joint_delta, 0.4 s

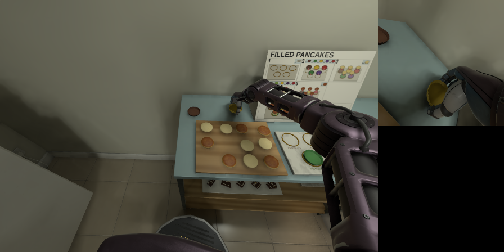R joints 86 19 -105 57 80 -39 24, 673 -56 28, 0 0 -100, 93 38 0, 58, tips 12 5 104, 18 75 105, 3 76 105, -11 72 103, -23 71 92. Torso joints 642. Base. Camera 125 20 507, 61 18 -78, 28 -96 0

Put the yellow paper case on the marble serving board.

R509509499520495494512498t500501500i500498500m500500500r500501499l500500500 B500500500
